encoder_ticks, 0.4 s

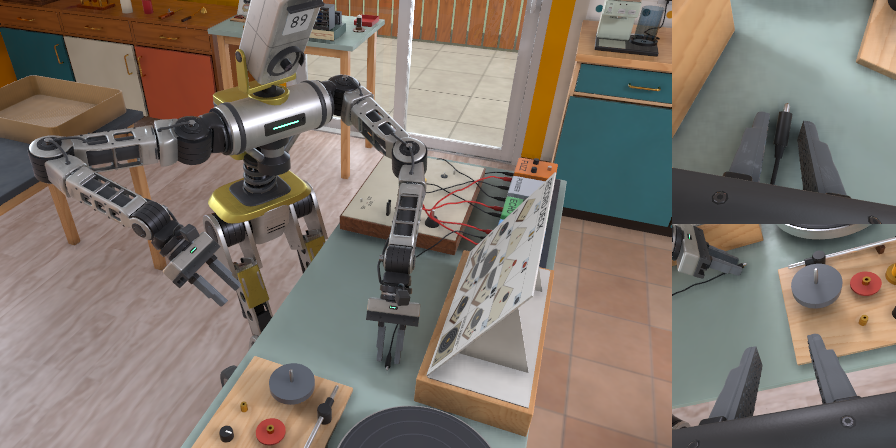R joints 69 105 -80 129 -85 29 -10, 400 -331 180, 66 39 -64, 50 -86 0, 41. L joints 78 1 -106 50 -92 30 5, 619 -81 16, 43 -47 -77, -74 -68 0, 27. Torso joints 392. Base. Camera 1224 -653 948, -66 48 -58, 59 81 -1
2836,3240,1138,3521,1085,2378,1936,41,2931,2065,840,2614,1001,2385,2099,27,392,0,0,2048

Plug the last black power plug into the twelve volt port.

2836,3240,1138,3521,1085,2378,1936,41,2931,2065,840,2613,1002,2385,2098,0,392,0,0,2048
